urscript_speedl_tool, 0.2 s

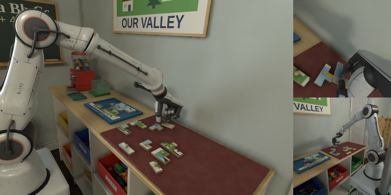R 113 420 808, 1 100 -2, 70 1 71, 0, tips 24 52 154, 26 80 156, 9 63 89, -14 60 80, -31 59 72. Base. Camera 479, 2 33 94, 100 -5 0

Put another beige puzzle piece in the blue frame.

speedl(in_tool([0.217, 0.015, -0.001, -0.03, 0.01, -1.09]), a=5)
rq_move(254)
set_thumb([0.000, 0.000, 0.000])
set_index([0.000, 0.000, 0.000])
set_middle([0.000, 0.000, 0.000])
set_ring([0.000, 0.000, 0.000])
set_little([0.000, 0.000, 0.000])
set_base([0.000, 0.000, 0.00])
